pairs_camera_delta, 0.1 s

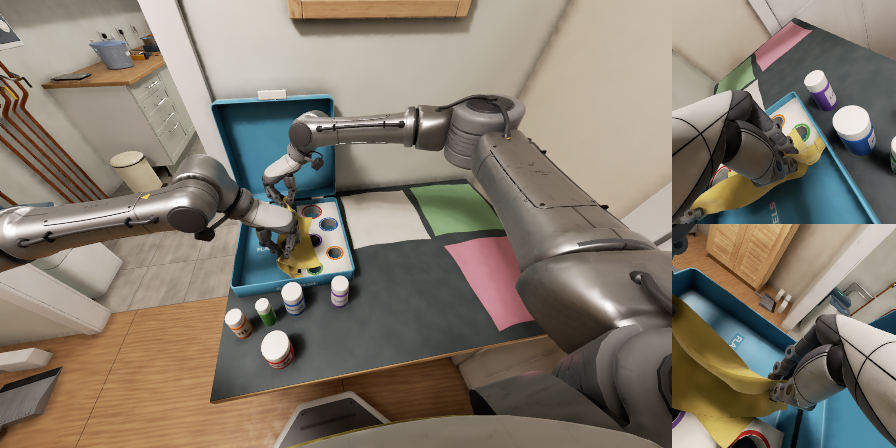R -155 -63 663, 0 69 72, -99 12 -12, 1, tips 16 35 136, 26 50 134, 7 53 137, -12 52 131. L -125 66 540, 0 69 72, -99 12 -12, 0, tips 17 -40 134, 25 -54 135, 7 -53 135, -12 -51 131. Base. Head -12 46. Camera 542, 0 -69 -72

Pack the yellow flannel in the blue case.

R: position x=-7 y=+3 z=+2 grip=-1 thumb thumb_x=+4 thumb_y=+29 thumb_z=-10 index index_x=-4 index_y=-9 index_z=-4 middle middle_x=-2 middle_y=-8 middle_z=-4 ring ring_x=+0 ring_y=+0 ring_z=+0 | L: position x=-7 y=+2 z=+1 rotation rx=+0.0 ry=-0.1 rz=+0.0 thumb thumb_x=+2 thumb_y=-21 thumb_z=-8 index index_x=-3 index_y=+13 index_z=-6 middle middle_x=-1 middle_y=+5 middle_z=-4 ring ring_x=+0 ring_y=-1 ring_z=+0 | base forward=+0 left=+0 turn_left=+0.0
